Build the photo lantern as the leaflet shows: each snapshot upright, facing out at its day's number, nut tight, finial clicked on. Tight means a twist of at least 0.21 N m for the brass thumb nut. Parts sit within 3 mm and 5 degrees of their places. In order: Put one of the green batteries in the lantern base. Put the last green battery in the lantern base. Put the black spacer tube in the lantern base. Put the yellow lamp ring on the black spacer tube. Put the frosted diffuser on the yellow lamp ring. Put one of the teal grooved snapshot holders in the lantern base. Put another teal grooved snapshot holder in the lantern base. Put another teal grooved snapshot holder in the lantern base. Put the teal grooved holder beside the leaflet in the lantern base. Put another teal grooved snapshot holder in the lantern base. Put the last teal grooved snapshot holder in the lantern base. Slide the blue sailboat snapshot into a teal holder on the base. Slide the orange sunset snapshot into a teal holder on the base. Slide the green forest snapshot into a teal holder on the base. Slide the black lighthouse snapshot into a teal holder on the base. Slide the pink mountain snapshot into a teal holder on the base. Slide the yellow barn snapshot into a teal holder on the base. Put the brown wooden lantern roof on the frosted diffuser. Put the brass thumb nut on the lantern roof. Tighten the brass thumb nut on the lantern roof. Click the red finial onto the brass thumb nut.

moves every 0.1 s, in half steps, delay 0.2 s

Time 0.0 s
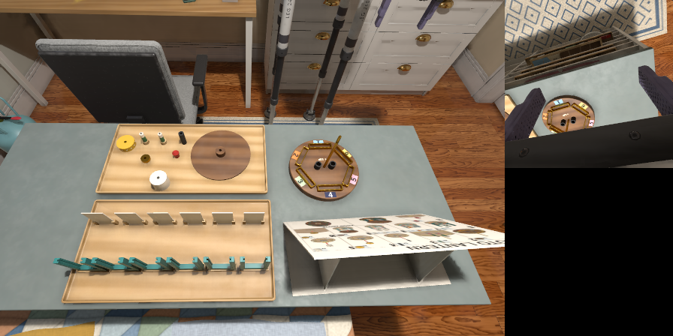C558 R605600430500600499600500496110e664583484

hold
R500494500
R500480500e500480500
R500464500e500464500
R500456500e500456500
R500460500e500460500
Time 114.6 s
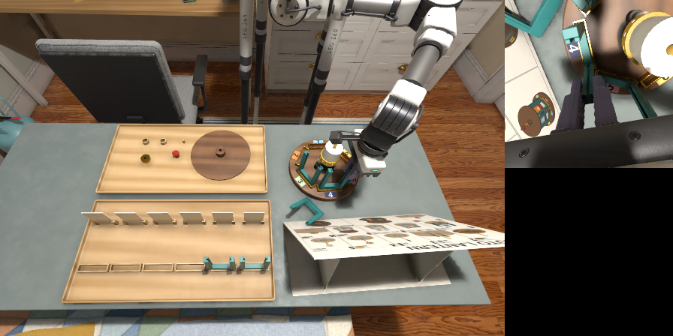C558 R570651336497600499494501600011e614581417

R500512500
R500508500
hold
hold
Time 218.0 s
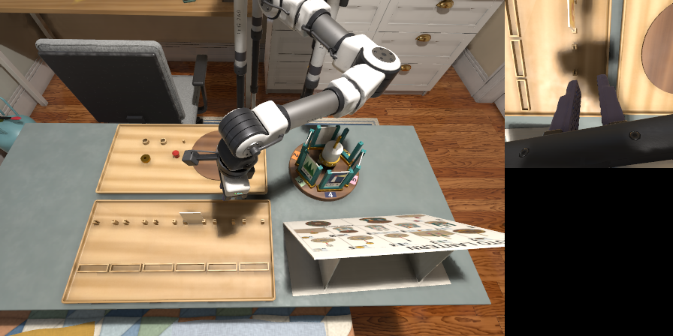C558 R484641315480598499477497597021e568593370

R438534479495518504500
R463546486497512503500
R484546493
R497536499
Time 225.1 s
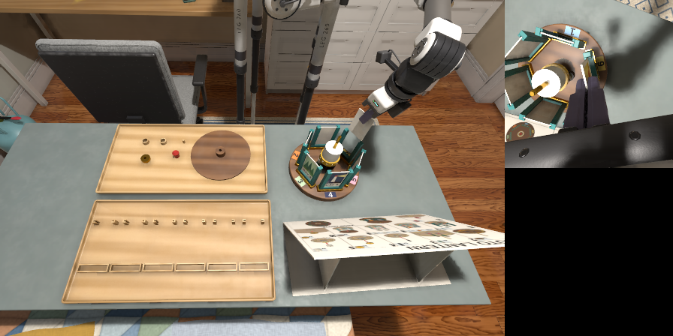C558 R578628366487597519583500555001e610572443

R500506500
R500508500
R500510500
R500508500
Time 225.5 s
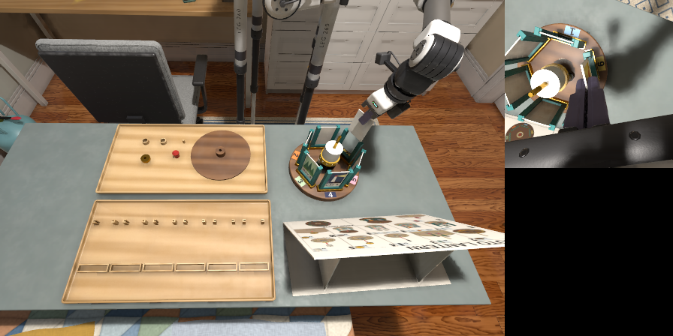C558 R578629366487597519583500555001e610572443

hold
hold
hold
R500518500
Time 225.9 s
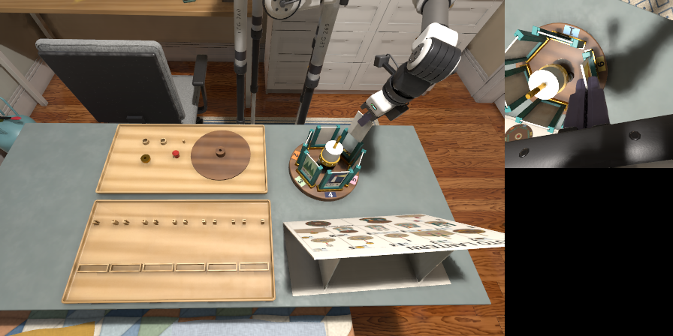C558 R578631366487597519583500555001e610573443

R500538500
R498552501
R498556501
R500556500
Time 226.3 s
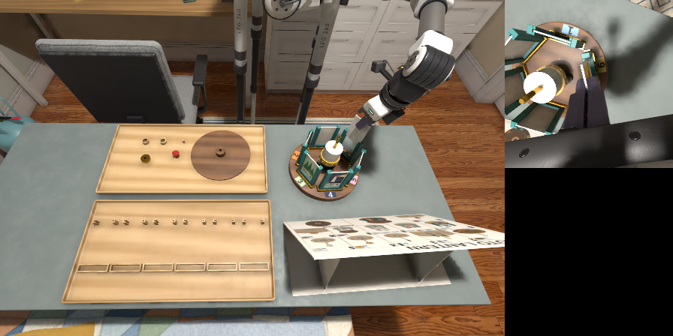C558 R578636366487597519583500555001e610575443

R500552500
R500544500
R500536500
R500524500
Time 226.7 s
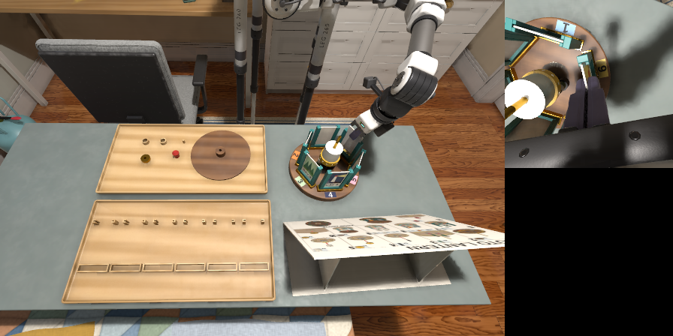C558 R578648366487597519583500555001e611581442

R502516499
R500508500
hold
hold
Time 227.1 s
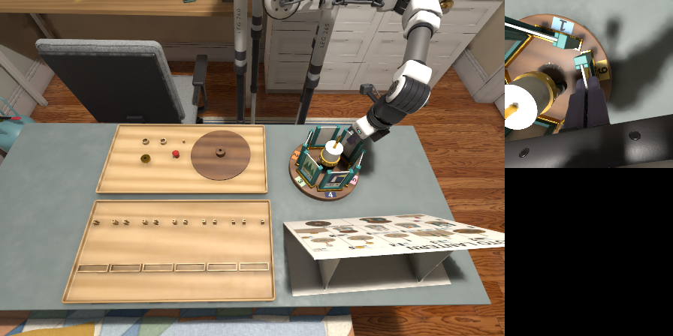C558 R578652366487597519583500555001e611584442

R500500500
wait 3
R500502500500500500514
R500502500500500500513
hold
hold
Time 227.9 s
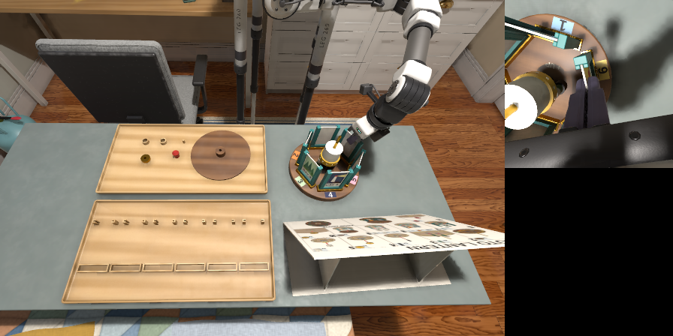C558 R578652366487597519583500555001e611584442

hold
R500492500
R500484500
R500472500
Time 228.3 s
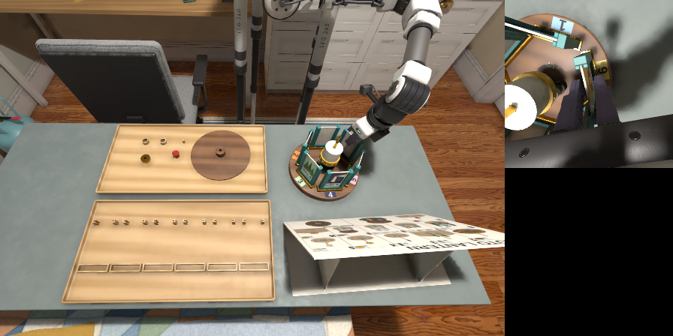C558 R578652366487597519583500555014e611584442

R500462500500500500503
R496446500
R487434501497500499506
R456446502497500497500
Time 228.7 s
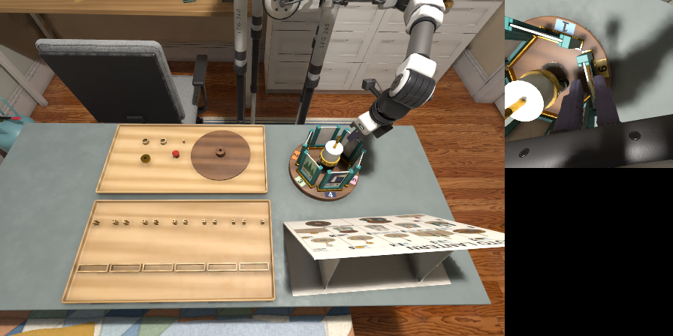C558 R578647366487597519583500555014e611581442

R420470503497500497505
R393496500494500496500
R387516501494500496505
R384524504494500496500
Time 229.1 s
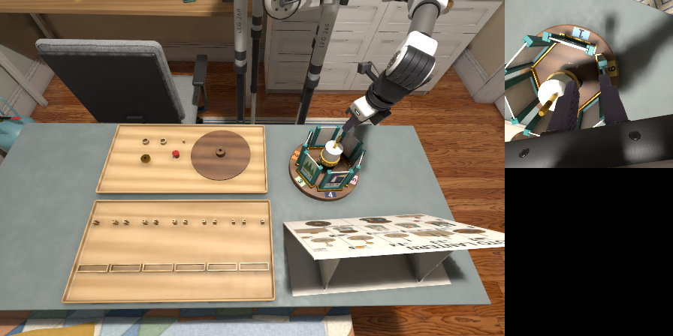C558 R569636367489598517583500555025e610575441

R384528504495500498504
R384528504493500498500
R383526502493500498505
R383526502494500496500
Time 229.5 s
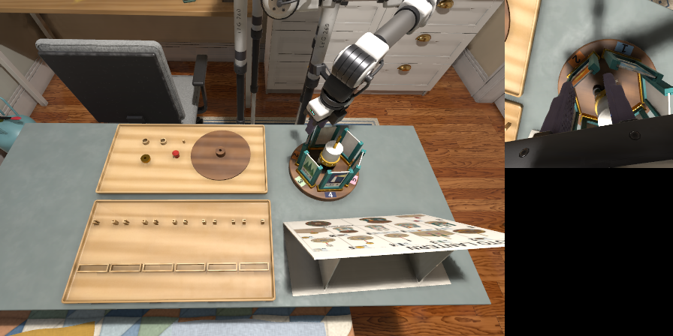C558 R545640367492599513583499555034e608575428

R383526502494500496504
R386526503494500496500
R386526503493500498505
R386526503493500498500
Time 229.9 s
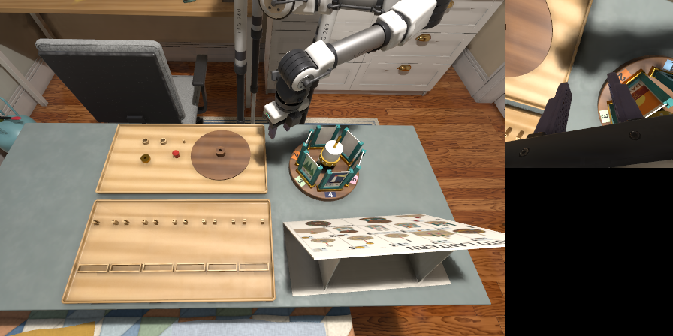C558 R520646368495600508583499555043e601575407

R386526503494500496503
R396524501494500496500
R405522502495500498503
R426532503496500500500
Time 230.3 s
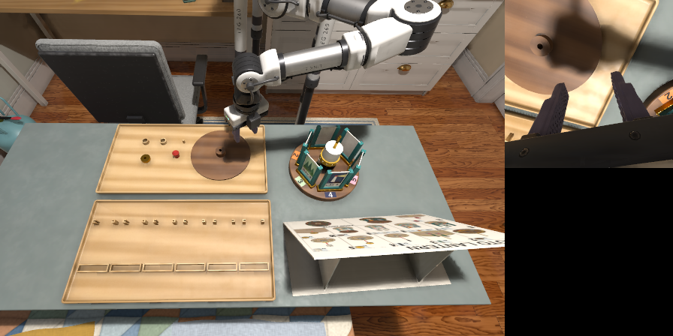C558 R495652368498600504583499555051e584576383

R449544500496500500500
R472550500
R489546500e488532490
R498530501
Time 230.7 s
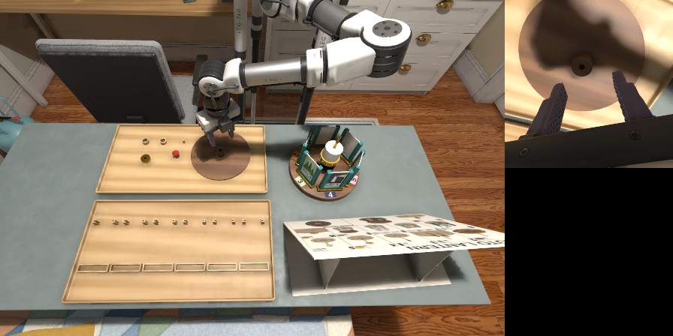C558 R479659369500600501583500555054e567580370

R500514500
hold
hold
R499520498
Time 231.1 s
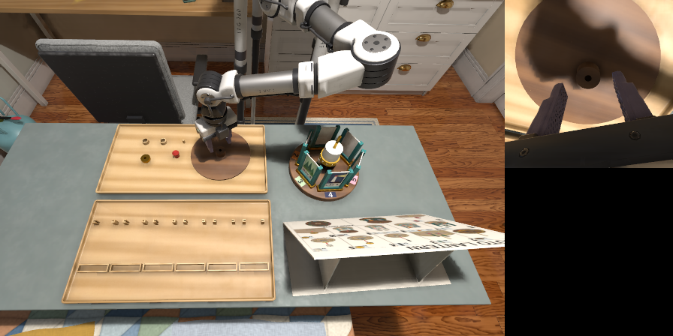C558 R477665369500600500583500555054e565584368

R499540496
R499546496
R501536497
R500520500
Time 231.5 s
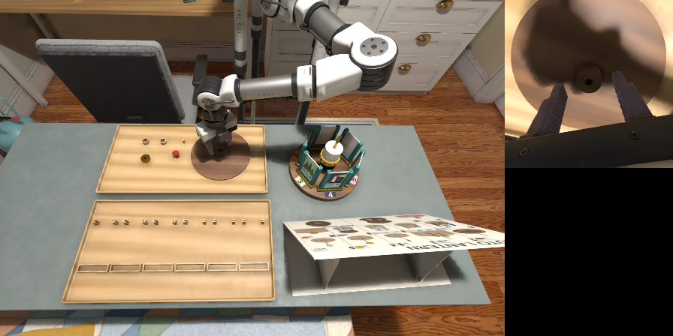C558 R477670368500600500583500555054e565586368

hold
hold
R500500500499500498460
R500500500499500498460
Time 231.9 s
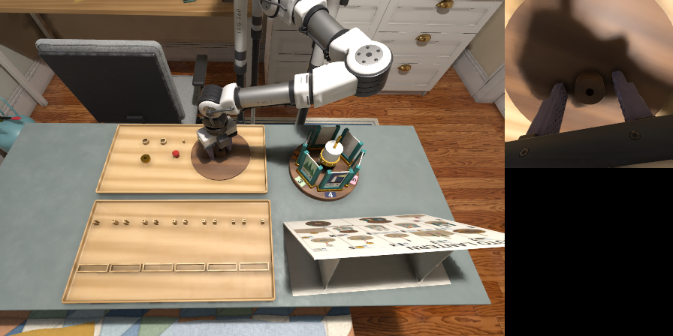C558 R477675368500600500583500555054e564589367

R500500500500500500460
R500500500500500500460
R500500500500500500467
hold
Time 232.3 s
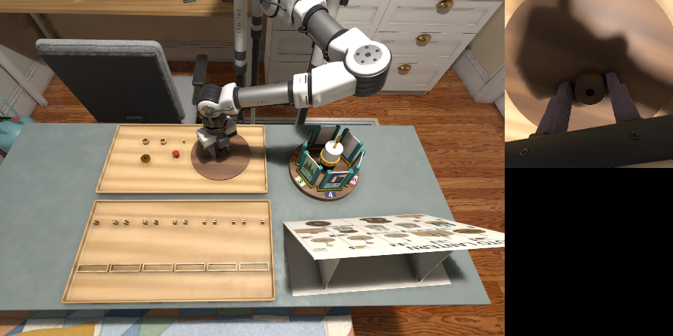C558 R477675368500600500583500555033e564589367

hold
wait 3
R500492500
R500484500
R500474500
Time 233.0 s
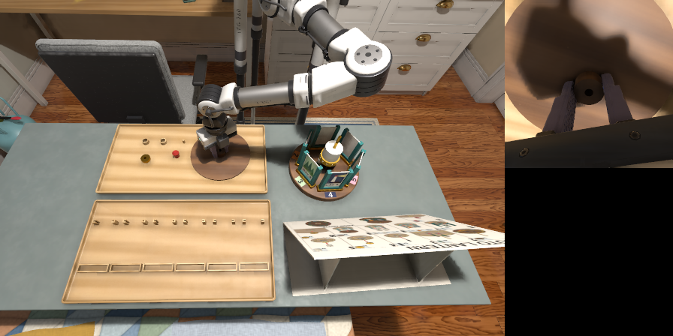C558 R477675368500600500583500555030e564589367

R502466499
R510450498500502500500
R520436497500506500500
R544428492500510500500
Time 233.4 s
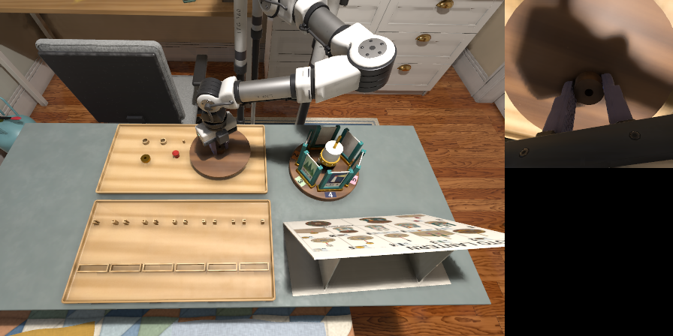C558 R478669368500600500583500555030e564586368

R568428487500512500500e574462553
R582428486500512500500e581462567
R587428486500512500500
R589428485502514499500
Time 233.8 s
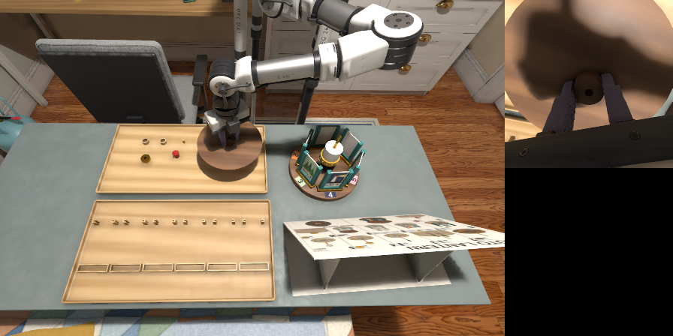C558 R488653366500600500587500549030e574577375

R588426483502514499500
R584428485500514500500
R582432486500512500500
R576438486500512500500
